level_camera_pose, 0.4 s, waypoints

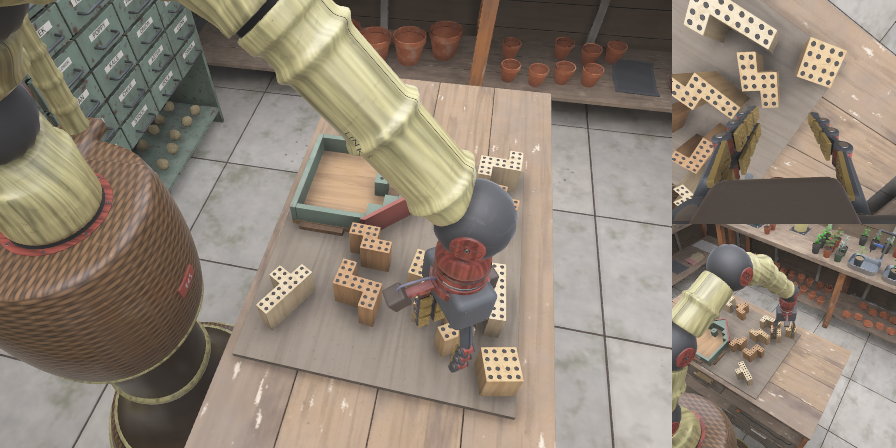R 116 674 314, 0 100 1, 34 1 -94, 68. Base. Camera 1646, -5 78 62, 100 6 0
R529668329500600501534501406068 B500500500

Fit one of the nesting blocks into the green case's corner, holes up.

R539670341
